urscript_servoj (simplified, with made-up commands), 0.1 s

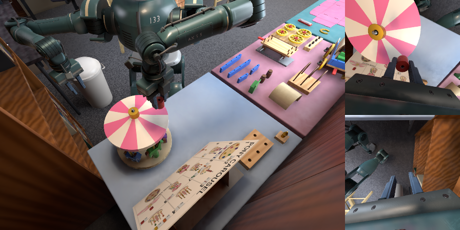R joints 93 75 -82 133 -81 97 1, 317 -279 181, -1 1 -100, 84 -54 -1, 35. L joints 127 28 -112 95 122 -86 112, 448 111 281, 0 1 -100, -79 61 0, 31. Torso joints 324. Base. Camera 813 203 750, -55 -7 -83, -8 100 -3
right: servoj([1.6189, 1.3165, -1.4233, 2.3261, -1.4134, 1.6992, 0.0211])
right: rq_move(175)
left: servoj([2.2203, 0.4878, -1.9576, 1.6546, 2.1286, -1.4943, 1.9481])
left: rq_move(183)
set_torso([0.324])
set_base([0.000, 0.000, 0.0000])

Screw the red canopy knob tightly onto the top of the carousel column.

right: servoj([1.6176, 1.3176, -1.4239, 2.3264, -1.4143, 1.6974, 0.0202])
left: servoj([2.2634, 0.3697, -1.9751, 1.5213, 2.2111, -1.5080, 2.2685])
left: rq_move(255)
set_base([0.000, 0.000, 0.0001])
